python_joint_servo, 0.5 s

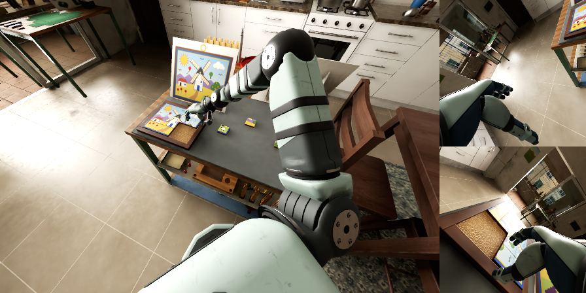R joints 129 17 1 93 -23 -3 -43, 603 -184 73, 12 10 -99, 81 57 16, 62, tips 13 2 105, 20 77 105, 5 76 105, -8 34 55. L joints 170 63 37 111 75 -8 -42, 453 379 261, 0 0 -100, -99 -15 0, 81, tips 13 10 103, 18 -89 104, 3 -89 105, -11 -90 102. Torso joints 633. Base. Head -30 55. Camera 116 -35 576, 49 -29 -82, -50 -87 0
right.servo_j([2.257, 0.290, 0.022, 1.627, -0.400, -0.056, -0.745])
right.gripper.move(0.062)
right.move_thumb(0.013, 0.002, 0.105)
right.move_index(0.020, 0.077, 0.105)
right.move_middle(0.005, 0.076, 0.105)
right.move_ring(-0.008, 0.034, 0.055)
left.servo_j([2.974, 1.101, 0.645, 1.943, 1.311, -0.144, -0.738])
left.gripper.move(0.081)
left.move_thumb(0.013, 0.010, 0.103)
left.move_index(0.018, -0.089, 0.104)
left.move_middle(0.003, -0.089, 0.105)
left.move_ring(-0.011, -0.090, 0.102)
torso.move(0.633)
base.move(0.000, 0.000, 0.000)
head.move(-0.525, 0.960)

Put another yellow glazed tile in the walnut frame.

right.servo_j([2.355, 0.458, -0.215, 1.635, -0.475, -0.273, -0.902])
right.gripper.move(0.061)
right.move_index(0.020, 0.076, 0.105)
left.servo_j([2.973, 1.100, 0.645, 1.943, 1.310, -0.143, -0.738])
